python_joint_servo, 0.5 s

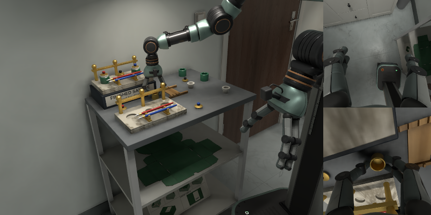R joints 24 24 52 22 -79 164, 512 -453 32, 0 1 -100, -100 -2 0, 30, tips 0 -24 146, 12 23 147, -12 23 147. L joints -13 1 125 1 -87 91, 431 240 172, 42 0 -91, 0 -100 0, 126, tips 0 75 145, 12 -74 147, -12 -74 147. Torso joints 912. Base. Camera 782 636 534, -24 -85 -46, -95 30 -6
right.servo_j([0.424, 0.413, 0.902, 0.389, -1.371, 2.862])
right.gripper.move(0.030)
right.move_thumb(0.000, -0.024, 0.146)
right.move_index(0.012, 0.023, 0.147)
right.move_middle(-0.012, 0.023, 0.147)
left.servo_j([-0.226, 0.025, 2.189, 0.023, -1.527, 1.586])
left.gripper.move(0.126)
left.move_thumb(0.000, 0.075, 0.145)
left.move_index(0.012, -0.074, 0.147)
left.move_middle(-0.012, -0.074, 0.147)
torso.move(0.912)
base.move(0.000, 0.000, 0.000)

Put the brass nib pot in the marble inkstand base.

right.servo_j([0.423, 0.413, 0.903, 0.390, -1.371, 2.863])
right.gripper.move(0.013)
right.move_thumb(0.000, -0.010, 0.141)
right.move_index(0.012, 0.012, 0.144)
right.move_middle(-0.012, 0.012, 0.144)
